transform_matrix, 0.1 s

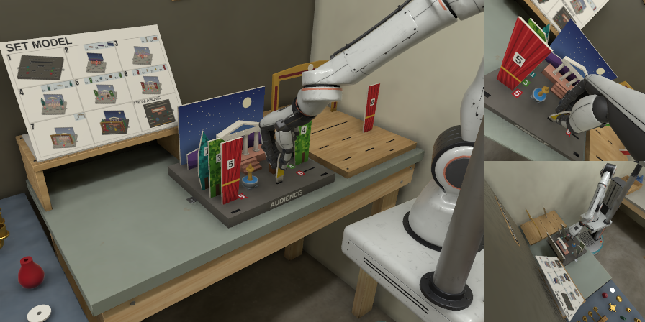R 449 174 897, 4 -16 -99, 99 11 2, 0, tips 21 56 177, 34 76 179, 9 78 178, -14 60 80, -31 60 72. Base. Camera -344 761 1436, 76 -44 -48, -50 -86 1
matrix: -0.110 0.993 0.036 0.449 0.981 0.114 -0.156 0.174 -0.159 0.018 -0.987 0.897; gripper: 0.000; thumb: 0.021 0.056 0.177; index: 0.034 0.076 0.179; middle: 0.009 0.078 0.178; ring: -0.014 0.060 0.080; little: -0.031 0.060 0.072
base: 0.000 0.000 0.000

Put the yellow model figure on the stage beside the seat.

matrix: -0.083 0.996 0.039 0.449 0.984 0.088 -0.153 0.173 -0.155 0.026 -0.988 0.895; thumb: 0.023 0.068 0.173; index: 0.032 0.070 0.176; middle: 0.009 0.073 0.175; ring: -0.015 0.060 0.079
